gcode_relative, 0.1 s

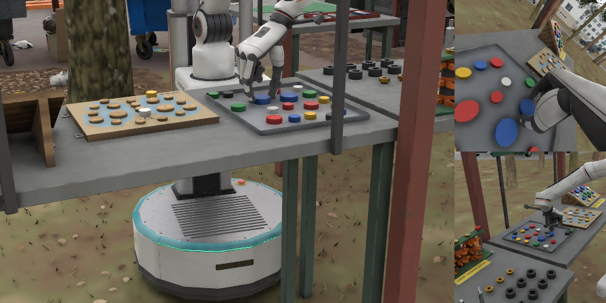R 600 2 28, 0 0 -100, 32 -95 0, 28, tips 21 32 177, 21 100 178, 9 61 104, -14 57 93, -30 55 84. Camera 2175 -516 483, -90 24 -35, 26 97 -1

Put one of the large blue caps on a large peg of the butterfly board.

G91 G1 X0.4 Y-0.2 Z0.4 A0.0 B0.0 C0.0 S11.8
M100 (index) 0.0 -1.1 -0.2
M100 (middle) 0.1 0.4 -1.2
